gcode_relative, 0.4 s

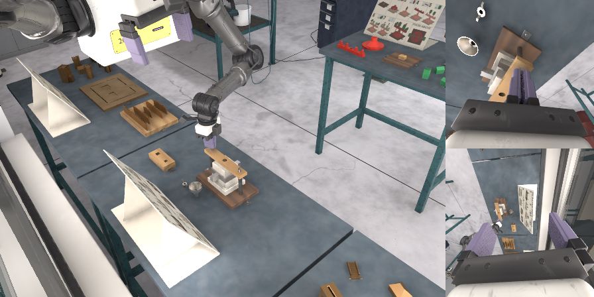R 580 -204 754, 9 10 -99, 9 -99 -9, 94. L 219 127 160, 1 1 -100, -34 94 0, 3. Base. Camera 1166 -525 1016, -63 48 -61, 63 77 -6

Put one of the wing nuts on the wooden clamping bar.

T2 G91 G1 X1.0 Y-0.2 Z2.0 A0.0 B0.1 C-6.0 S0.0
